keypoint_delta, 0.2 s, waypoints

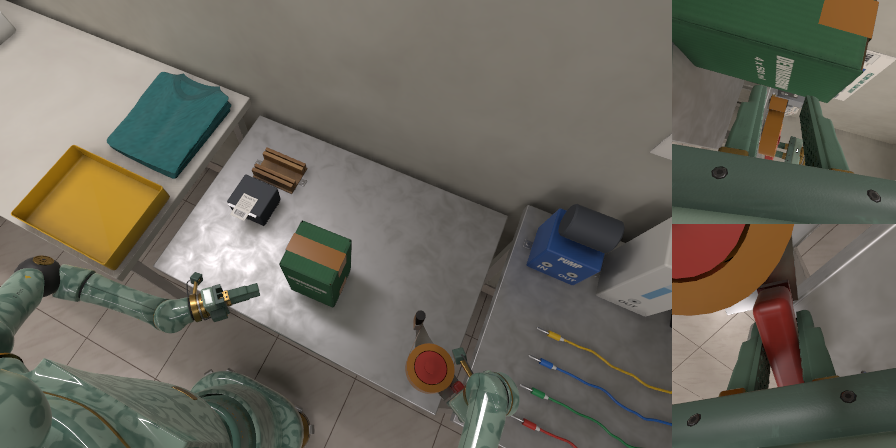R 274 1019 12, 2 100 -1, 81 -2 58, 22. L -228 997 259, 94 14 32, 13 -99 5, 29. Base. Camera 1887, -2 91 41, 100 2 0

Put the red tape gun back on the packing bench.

R505503497511500515477502488 L500500500499500500499500500 B500500500
